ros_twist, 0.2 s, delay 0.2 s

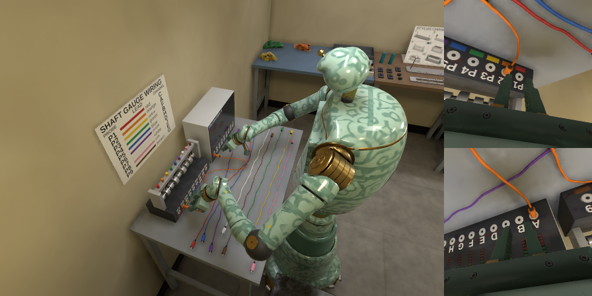R 545 -97 86, 65 -9 -76, 16 99 2, 23. L 536 306 79, 62 18 -77, -27 96 1, 23. Base. Camera 121 799 1014, 32 -65 -68, -92 -40 -5

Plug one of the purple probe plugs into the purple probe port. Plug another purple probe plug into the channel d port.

right_twist: {linear: {x: -0.005, y: -0.118, z: 0.013}, angular: {x: 0.01, y: -0.05, z: -0.43}}
right_gripper: {position: 0.023}
left_twist: {linear: {x: -0.075, y: 0.052, z: 0.007}, angular: {x: 0.04, y: -0.01, z: 0.66}}
left_gripper: {position: 0.023}
cmd_vel: {linear: {x: 0.000, y: 0.000}, angular: {z: 0.00}}
